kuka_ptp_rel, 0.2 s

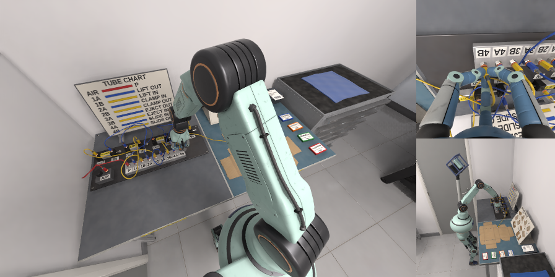R joints -17 35 104 11 29 -53, 493 186 73, 9 15 -98, 49 86 18, 5, tips 0 -9 146, 10 6 146, -9 6 146. Torso joints 315. Base. Head -20 53. Camera 39 184 709, 56 -21 -80, -34 -94 0

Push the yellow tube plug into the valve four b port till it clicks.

PTP_REL {A1 0.10, A2 0.64, A3 -0.07, A4 0.25, A5 -0.51, A6 -0.37}
GRIP(40.1)
